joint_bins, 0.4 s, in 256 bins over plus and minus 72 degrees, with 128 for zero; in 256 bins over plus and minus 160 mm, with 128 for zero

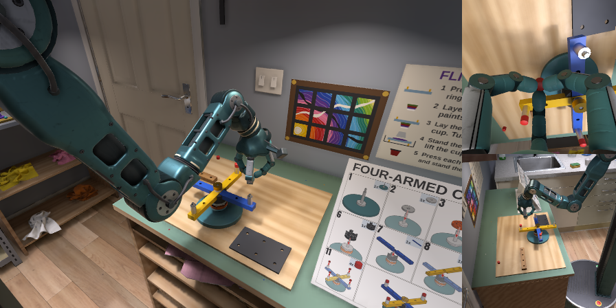R joints -15 18 106 -22 -90 -151, 509 73 127, 0 0 -100, -93 36 0, 9, tips 0 -11 136, 12 7 137, -11 7 137. Torso joints 737. Base. Camera 115 -361 547, 51 70 -50, 80 -59 -1

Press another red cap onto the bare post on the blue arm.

139 116 151 140 122 109 0 128 129 127 126 127 126 130 127 126 128 128 128 128
